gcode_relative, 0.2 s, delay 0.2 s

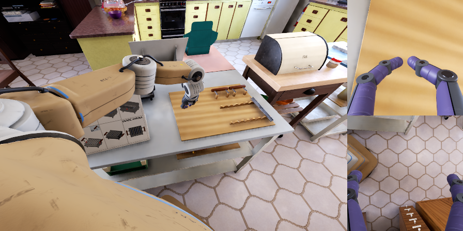R 246 -377 433, 42 11 -90, 64 -74 21, 126, tips 0 -74 146, 0 74 147. L 584 285 69, 37 24 -90, 85 -49 22, 6, tips 0 12 146, 0 -11 146. Base. Head 34 49. Camera 82 43 612, 54 37 -75, 56 -83 0

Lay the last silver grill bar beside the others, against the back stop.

T1 G91 G1 X-2.7 Y4.1 Z1.8 A-0.2 B-0.2 C0.0 S126.1
T2 G91 G1 X-2.3 Y3.1 Z0.3 A-0.2 B-0.1 C0.0 S5.5
M100 (base) 10.6 -9.6 -0.8
